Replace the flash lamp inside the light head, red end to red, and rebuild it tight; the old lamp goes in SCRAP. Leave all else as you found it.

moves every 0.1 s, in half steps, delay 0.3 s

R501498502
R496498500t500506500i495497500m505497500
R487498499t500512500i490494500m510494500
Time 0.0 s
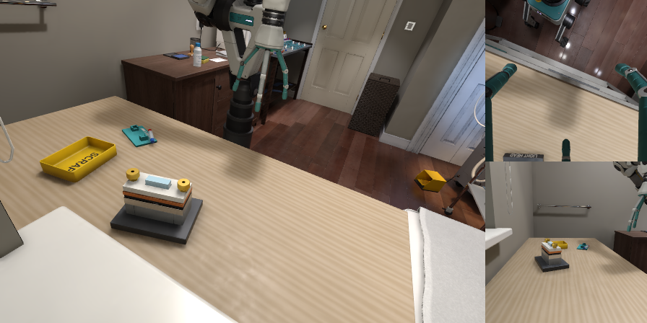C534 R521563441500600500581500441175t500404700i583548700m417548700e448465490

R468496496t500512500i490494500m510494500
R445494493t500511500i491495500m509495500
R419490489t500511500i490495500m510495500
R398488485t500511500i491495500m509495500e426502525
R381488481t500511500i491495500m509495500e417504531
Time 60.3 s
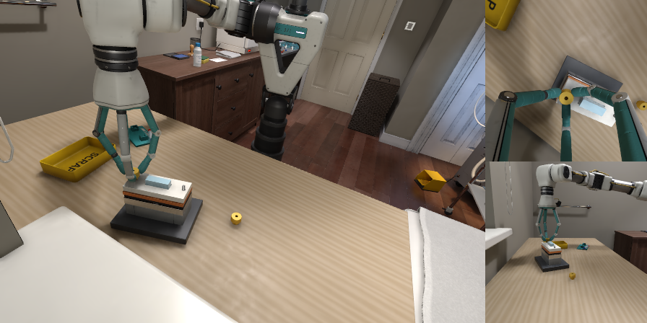C534 R455579350500600500599500488018t500485699i514508699m486508699e438499441

R503496501501362502500t500517494i478484490m526488489e501514497
R503496501498400501500
R503496503498442501500
hold
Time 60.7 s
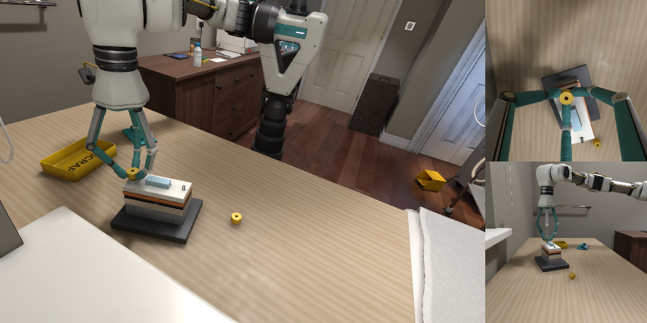C534 R455579350500600500577500563018t500485699i514508699m486508699e438501441

Rt500514495i481487492m521489491
R503496501t500511497i485490494m518491493
hold
hold
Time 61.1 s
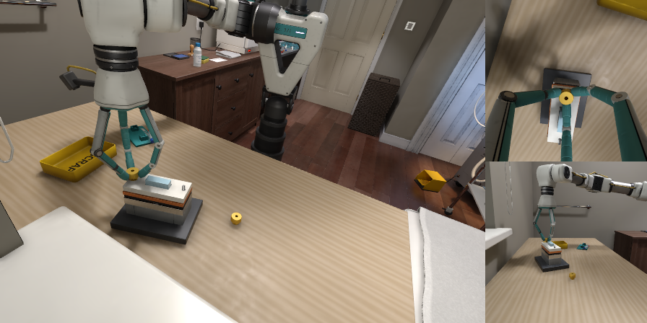C534 R455579350500600499552501586019t500485699i514507699m487509699e437502442

R503496501501504502500t500506498i492495497m509496497
R503496501501510502500t500500499i499500500m500500501
R503496501500522500500t500499500i501500500m499500500
R503496501500540500500t500499500i501500500m499501500
R503498501500572500500t500498500i501501500m499501499e506496498
R503498501500602500500t500498500i502501500m498501500
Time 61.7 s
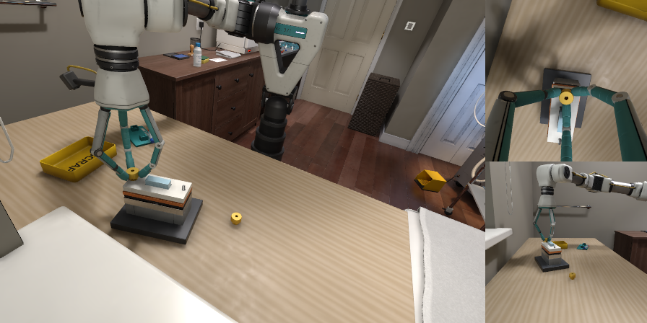C534 R455579350500600499553501585021t500483699i515508699m486509700e437502441

R503498503500624500500t500498500m498500500
R503498503499636498500m498501500e505492496
R503498503499640498500i500501500m498500500
R503496501499642498500i500501500e507484497
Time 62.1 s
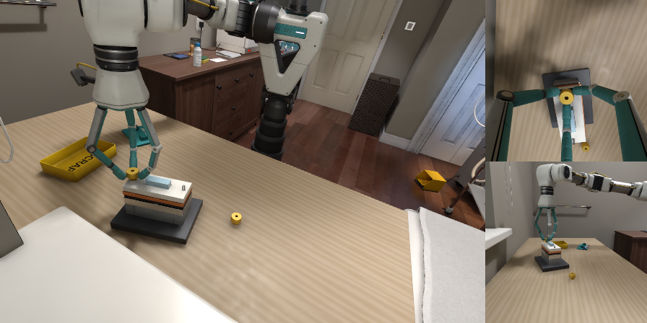C534 R455579350500600499578501563026t500481699i517509700m484511700e438501441

R503496501500642500500t500499501
R503496501500640500500
R503498501500640500500t500499500e510490493
R503498501499640498500
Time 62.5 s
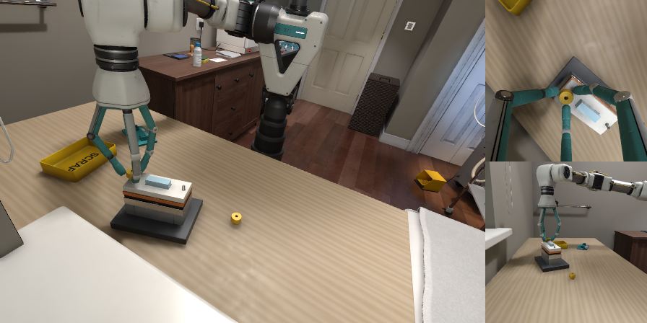C534 R455579350500600499600500492028t500480699i518510700m482511700e438499442

R503496501499642498500e509486496
R503496503499642498500
R503498503500642500500e509488496
R503498503500642500500
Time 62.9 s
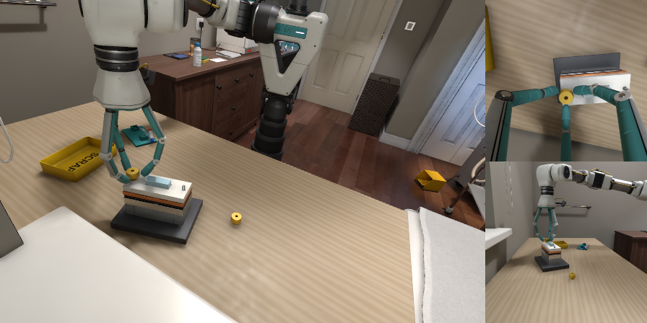C534 R455579350500600499565500424029t500479699i518510700m482511700e439497441

R501498502500642500500e514484492
R501496502499642498500
R501496502499640498500
R503496501499640498500e515482494
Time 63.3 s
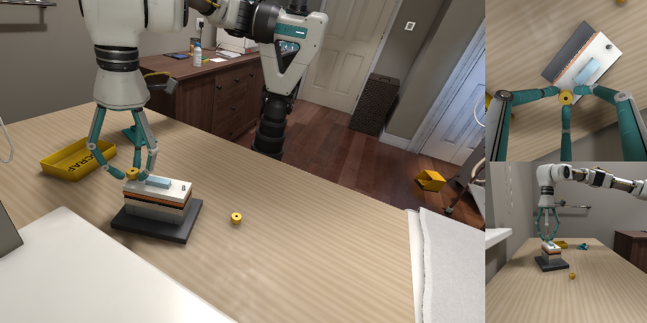C534 R455579350500600499493499400029t500479699i518510700m482511700e440494441

R503498501500640500500
R504496500500642500500
R503496503500642500500e517482493
R501496502500642500500
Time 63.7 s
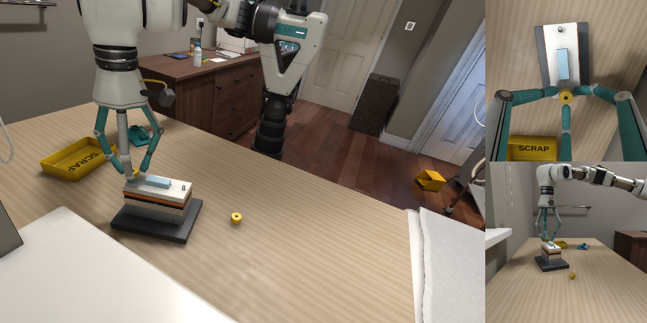C534 R455579350500600499425500434029t500479699i518510700m482511700e441491441

R503498503500642500500
R503496501500638500500t500502500i497498500m503498500
R503498503500616500500t500504500i495497500m505497500
R501498502500592500500t500504500m505497500e519486494
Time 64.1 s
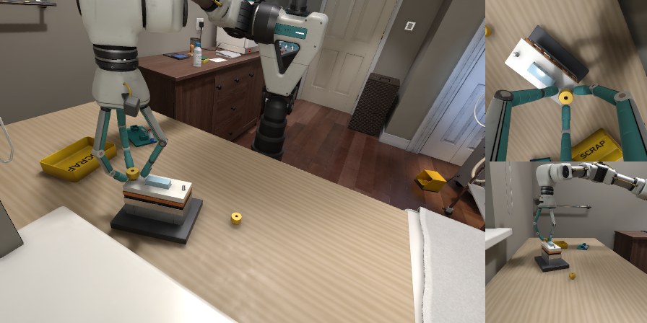C534 R455579350500600500400500507029t500479699i518510700m482511700e444487441

R503498501498562501500t500504501i499500500m505497500
R503496501498538501500t500503499i494497498m506496498
R503498501500516500500t500510496i485493494m514491494
R503498501500496500500t500513495i480490492m517488492
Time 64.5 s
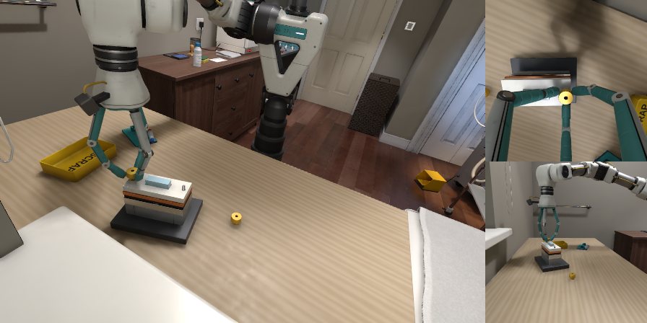C534 R455579350500600500427500568023t500482699i516508700m485509700e446485440

R503496501500470500500t500512496i482491493
R503496501500446500500
R503496501500412500500m517489492e490522496
R503496501500386500500t500512496i482490493m518489492
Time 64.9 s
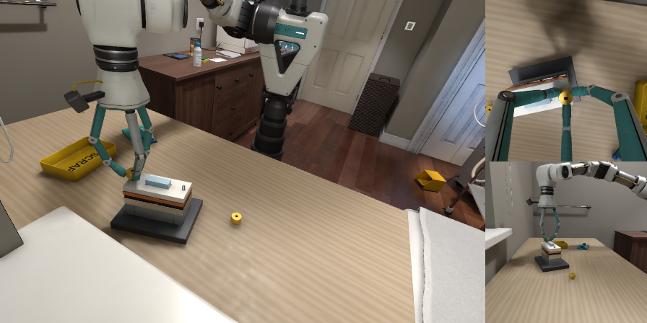C534 R455579350500600500437500578019t500484699i514507699m487509700e448483440

R503496501498368501500
R503496503498360501500t500513496i482489493m520489492e481530501
R503496503499356503500i482488492
R503496503501354502500t500514495m521489491e489526500
